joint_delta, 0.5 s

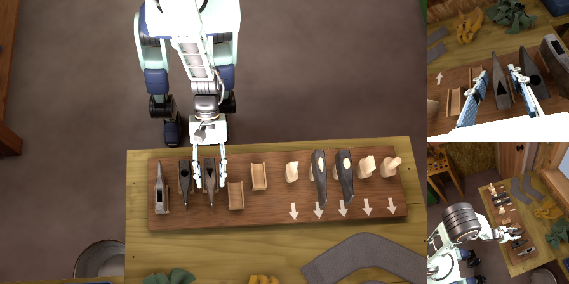R joints 3 40 14 138 -163 44 -13, 532 50 126, 71 -1 -70, -1 -100 0, 49. Torso joints 435. Base. Camera 844 41 1262, -35 2 -94, 6 100 0

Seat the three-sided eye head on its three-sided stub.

R525563521457499520472460 B500500500
